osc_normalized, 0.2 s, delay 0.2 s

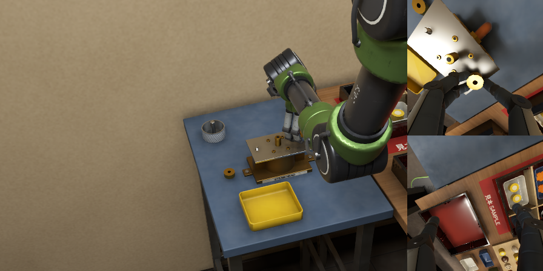R 587 71 195, 0 0 -100, 100 0 0, 126, tips 0 -75 146, 12 74 147, -12 74 147. L 593 325 96, -4 1 -100, 86 -50 -4, 20, tips 0 20 145, 12 -17 147, -12 -15 146. Base. Camera -459 370 965, 76 15 -63, 10 -99 -11

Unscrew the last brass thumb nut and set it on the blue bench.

[0.000, 0.000, 0.000, 0.000, 0.000, 0.000, -1.00, 0.000, 0.000, 0.000, 0.000, 0.000, 0.000, 0.000, 0.000, 0.000, 0.002, -0.001, 0.001, 0.004, -0.008, 0.125, 0.69, 0.000, 0.056, 0.013, 0.000, -0.066, 0.017, 0.000, -0.052, 0.013, 0.000, 0.000, 0.000]
